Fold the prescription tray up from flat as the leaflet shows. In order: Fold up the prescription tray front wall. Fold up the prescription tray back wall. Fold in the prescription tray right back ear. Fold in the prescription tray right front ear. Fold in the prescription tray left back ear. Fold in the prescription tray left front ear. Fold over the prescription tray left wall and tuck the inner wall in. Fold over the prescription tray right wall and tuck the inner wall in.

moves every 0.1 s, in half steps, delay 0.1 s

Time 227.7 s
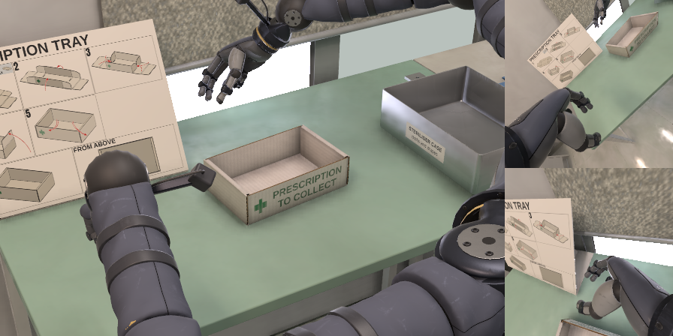C533 R480684602453572449450526583047t515516624i523578626m506578626r490540566l479539560e591625589 L458676467501600500529500404049t515485624i523421625m506421625r490459566l479461560e489645371

hold
hold
R476522516t500502500i500499500m500498500
R453544534t500504500i500498500r500500499
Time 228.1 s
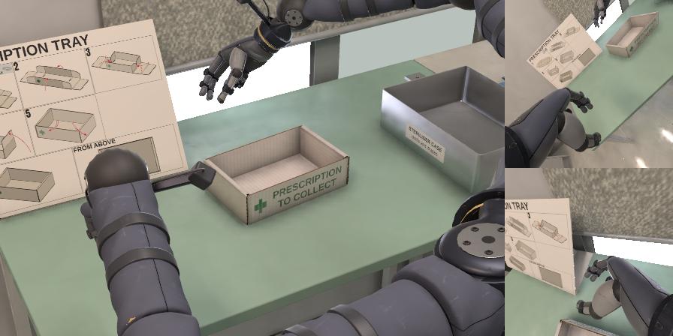C533 R480684602453572449450526583047t515516624i523578626m506578626r490540566l479539560e592625589 L458676468501600500528500404049t515485624i523421625m506421625r490459566l479461560e488645371

R445552534t500503500m500498500
R449540523t500504500i500497500m500498500
R456524503t500499500i500499500m500499500
R464512488t500504499i500497499m500497499l500500499
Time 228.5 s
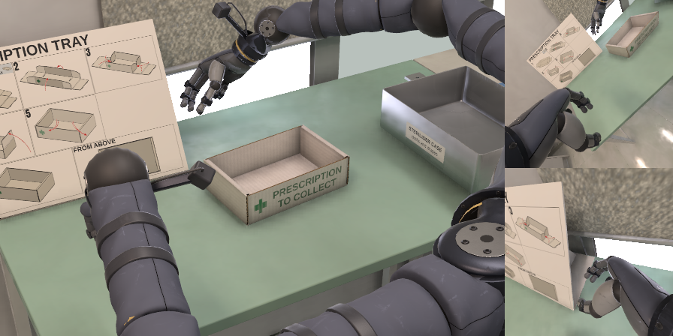C533 R470693608454572448450527582041t515519624i523575626m506575626r490540566l479539560e579636585 L458676469501600500528499404049t515485624i523421625m506421625r490459566l479461560e488645372

R466508481t499500500i500499500m500499500l500501500
R468508481
R466508481r500500501
R469506483
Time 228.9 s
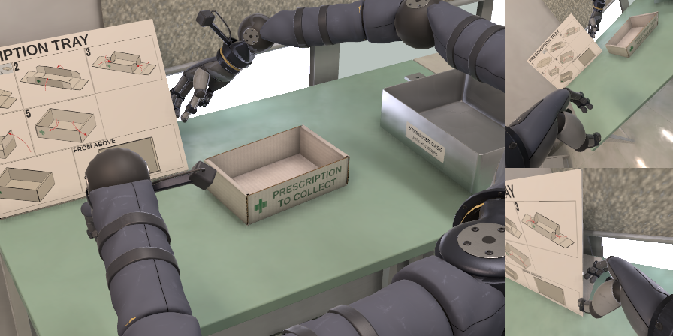C533 R462696605453572449450526583039t515520624i523574625m506574625r490540566l478539559e571639581 L458676468501600500528500404049t515485624i523421625m506421625r490459566l479461560e488645371

R482504487
hold
hold
Rt500504500i500495500m500495500
